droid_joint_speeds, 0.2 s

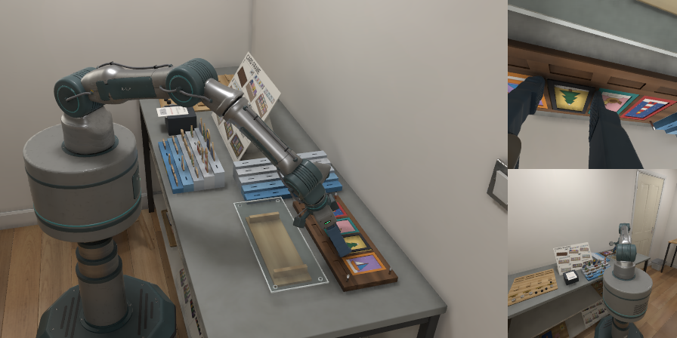R joints 36 68 58 38 43 -66, 731 -385 37, 47 17 -86, -12 99 13, 73. Torso joints 194. Base. Camera 309 -1542 974, 13 84 -52, 99 -14 3

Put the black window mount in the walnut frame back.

[0.00, 0.00, 0.00, 0.00, 0.00, 0.00, 0.17, 0.000, 0.000, 0.000, 0.00]
